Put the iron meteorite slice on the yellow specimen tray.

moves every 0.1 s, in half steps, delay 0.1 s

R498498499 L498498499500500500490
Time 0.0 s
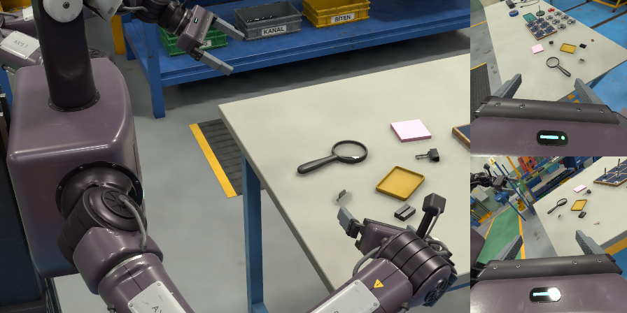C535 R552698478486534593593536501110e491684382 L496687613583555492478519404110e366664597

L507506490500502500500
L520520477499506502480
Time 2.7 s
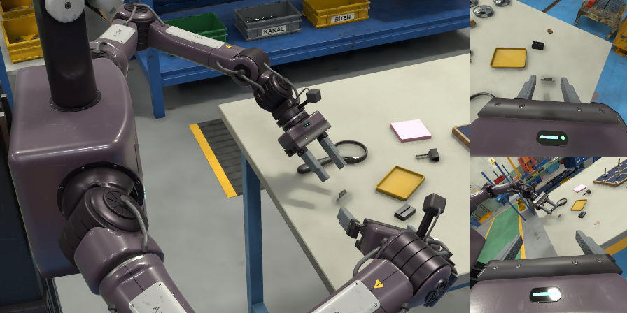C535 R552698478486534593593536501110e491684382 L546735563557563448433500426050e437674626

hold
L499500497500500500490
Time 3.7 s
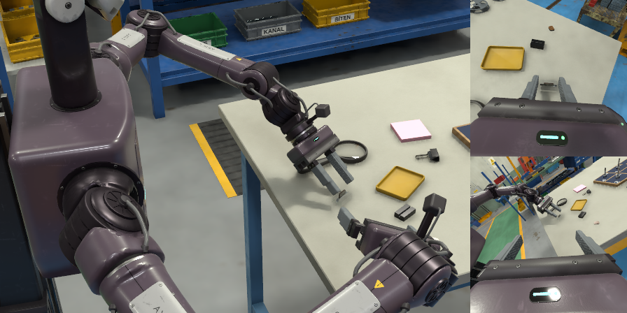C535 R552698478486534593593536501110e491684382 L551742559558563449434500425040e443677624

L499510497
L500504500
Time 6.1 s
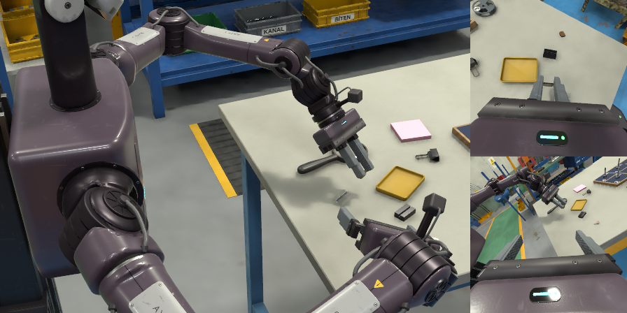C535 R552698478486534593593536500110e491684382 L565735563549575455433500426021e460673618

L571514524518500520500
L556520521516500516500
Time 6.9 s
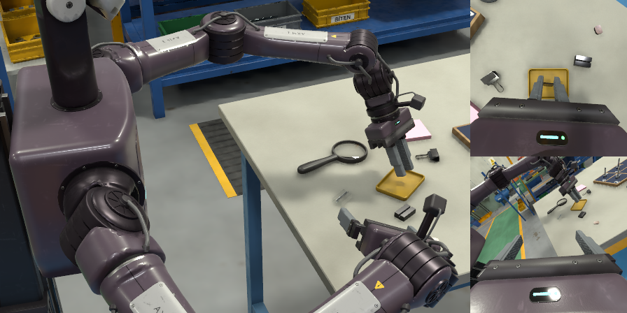C535 R552698478486534593593536501110e491684382 L586741569533589469432500426021e488667595

hold
L497508501
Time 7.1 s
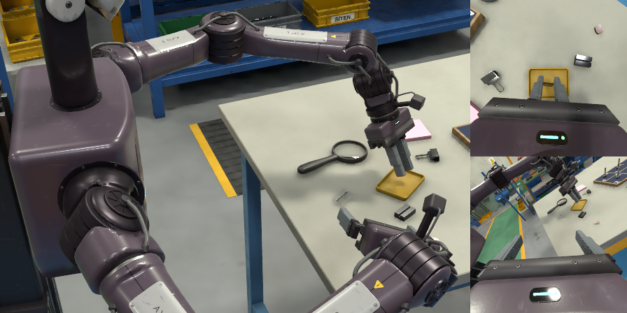C535 R552698478486534593593536501110e491684382 L586741569533589469432500426021e488668595

L494518501
L494520501501498498500
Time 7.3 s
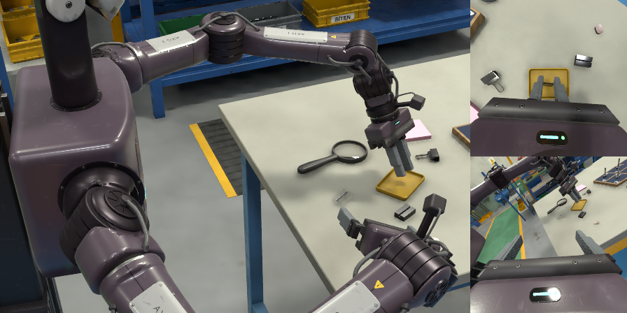C535 R552698478486534593593536501110e491684382 L586741569533589469432500426021e488668595

L496516502
L497512501500500500500
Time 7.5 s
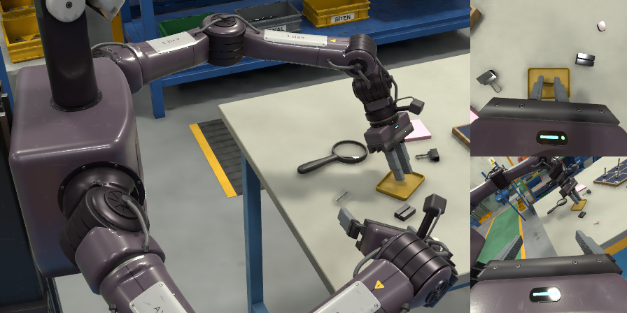C535 R552698478486534593593536501110e491684382 L586744570534589469433500426021e487669595

L496506499
L496502499
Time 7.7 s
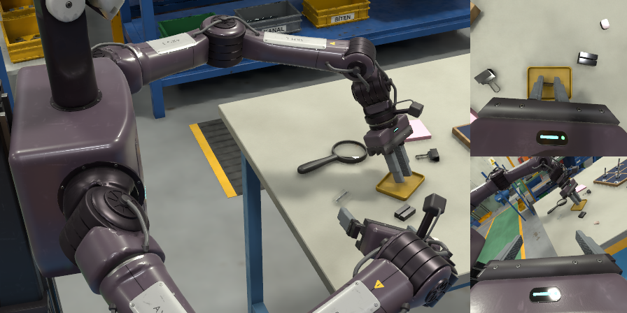C535 R552698478486534593593536501110e491684382 L586746570534589469433500426021e488670595

hold
hold
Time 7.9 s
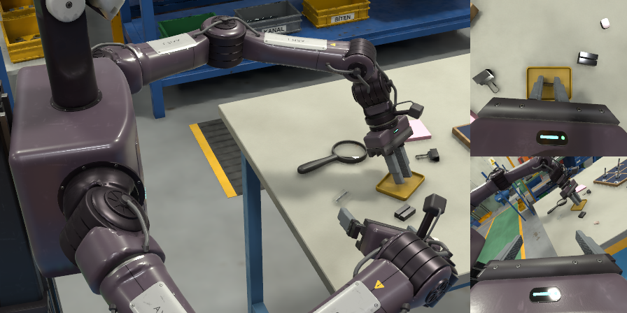C535 R552698478486534593593536501110e491684382 L586746569534589470433500426021e488670595

hold
hold
L494500501
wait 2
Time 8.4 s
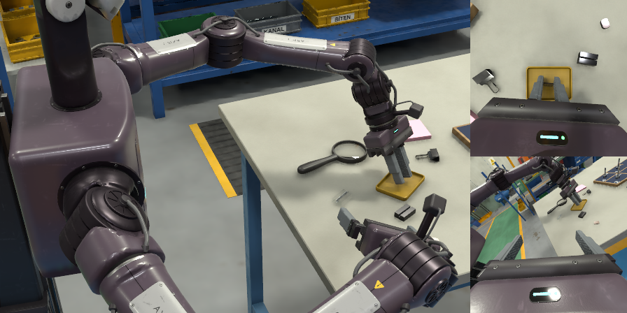C535 R552698478486534593593536501110e491684382 L585746570534589470433500426021e487670595

hold
L496500499500500500515
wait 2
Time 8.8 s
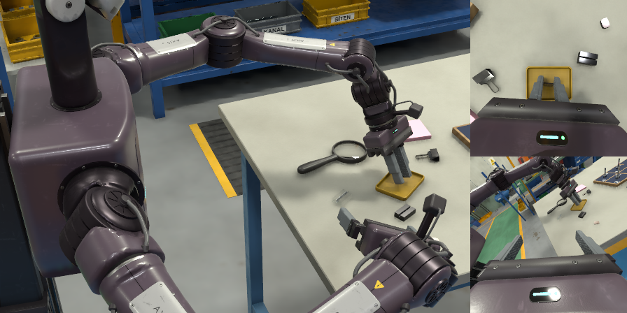C535 R552698478486534593593536501110e491684382 L585746570534589470433500426021e487670595

L497500501
hold
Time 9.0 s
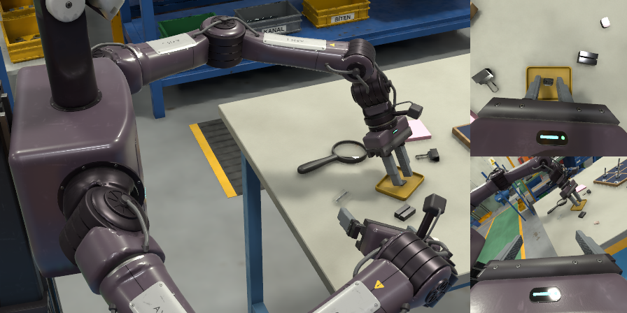C535 R552698478486534593593536501110e491684382 L585746570534589470433500426036e487670595

hold
L497492501
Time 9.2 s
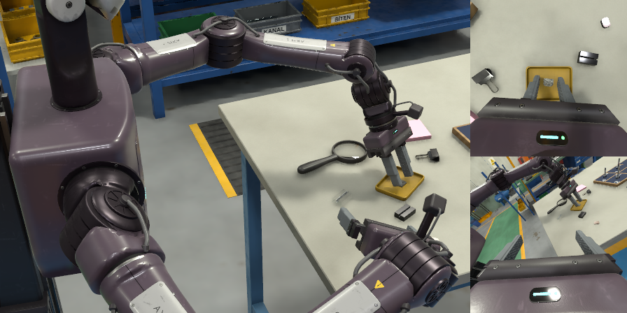C535 R552698478486534593593536501110e491684382 L585746570534589470433500426036e487670595

L497486501
L494472501497500498500
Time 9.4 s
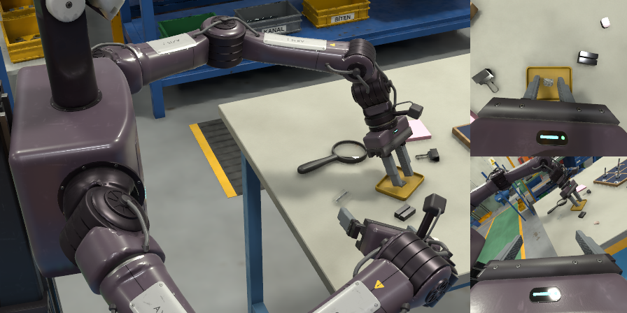C535 R552698478486534593593536501110e491684382 L585746570534589470433500426036e487670595

L492454504493500493500
L487436508488500485500
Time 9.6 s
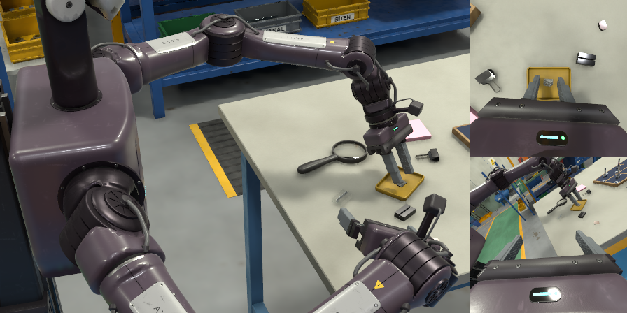C535 R552698478486534593593536501110e491684382 L585743570534589469433500426036e487669596

L479424517482500480500
L472420524478500478500
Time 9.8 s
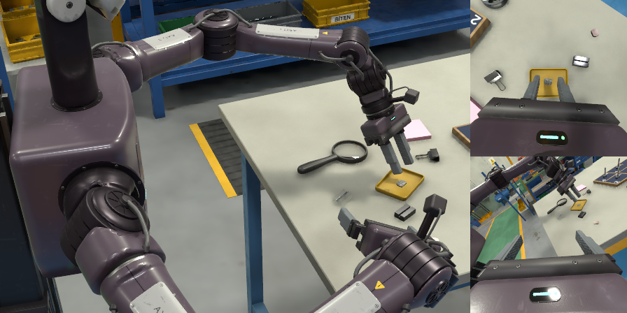C535 R552698478486534593593536501110e491684382 L584736570539585465433501426036e482668602

L467426528478502478500
L468440526482502480500
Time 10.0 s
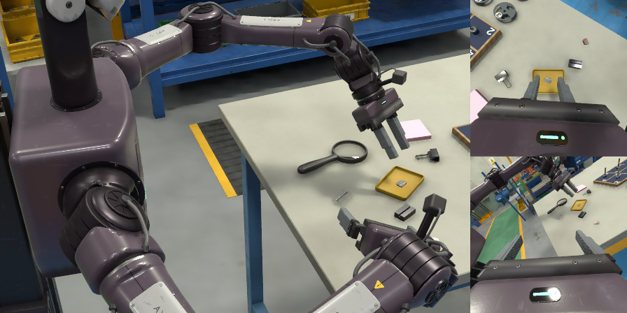C535 R552698478486534593593536501110e491684382 L582727573546579459433500426036e474668610

L473454523486500485500
L480470515490500491500
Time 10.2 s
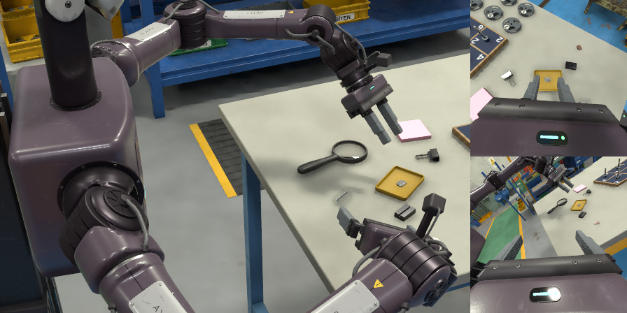C535 R552698478486534593593536501110e491684382 L578720576552572453433500426036e466668615

hold
hold
